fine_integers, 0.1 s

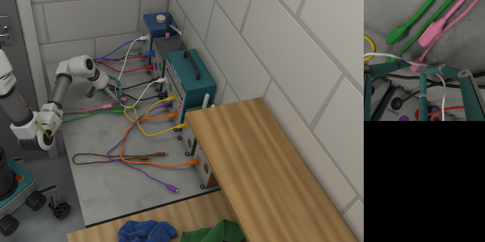R 544 -301 26, 51 -23 -83, 41 91 0, 24, tips 0 -36 199, 7 5 199, -11 3 201. Base. Camera -438 -1157 1372, 59 30 -75, 58 -81 13
54350,-30124,2585,5384,25005,-1637,2396,0,-3564,19937,656,475,19940,-1092,327,20062,0,0,0

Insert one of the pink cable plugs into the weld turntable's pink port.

54433,-30215,1350,5389,25004,-1645,2416,0,-3598,19937,738,465,19964,-1173,298,20059,1,2,1
